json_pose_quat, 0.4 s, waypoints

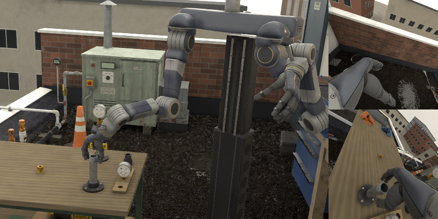R 501 -325 133, 0 0 -100, 4 -100 0, 55, tips 13 12 124, 24 82 125, 7 82 125, -10 41 61, -21 39 56. L 423 345 488, 50 -56 -66, -60 -78 20, 96, tips 15 12 123, 21 -106 124, 4 -106 125, -13 -107 122, -28 -104 102. Base. Camera 1568 770 803, -78 -55 -28, -59 81 5
{"right": {"position": [0.501, -0.325, 0.133], "rotation": [0.001, 1.000, 0.018, -0.001], "gripper": 0.055, "thumb": [0.013, 0.012, 0.124], "index": [0.024, 0.082, 0.125], "middle": [0.007, 0.082, 0.125], "ring": [-0.010, 0.041, 0.061], "little": [-0.021, 0.039, 0.056]}, "left": {"position": [0.423, 0.345, 0.488], "rotation": [0.216, 0.875, -0.255, 0.351], "gripper": 0.096, "thumb": [0.015, 0.012, 0.123], "index": [0.021, -0.106, 0.124], "middle": [0.004, -0.106, 0.125], "ring": [-0.013, -0.107, 0.122], "little": [-0.028, -0.104, 0.102]}, "base": [0.000, 0.000, 0.000]}

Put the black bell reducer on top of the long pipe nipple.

{"right": {"position": [0.500, -0.325, 0.145], "rotation": [0.002, 0.936, 0.353, 0.001], "gripper": 0.056, "thumb": [0.014, 0.011, 0.124], "index": [0.023, 0.082, 0.125], "ring": [-0.010, 0.040, 0.066], "little": [-0.021, 0.039, 0.059]}, "left": {"position": [0.421, 0.345, 0.488]}}
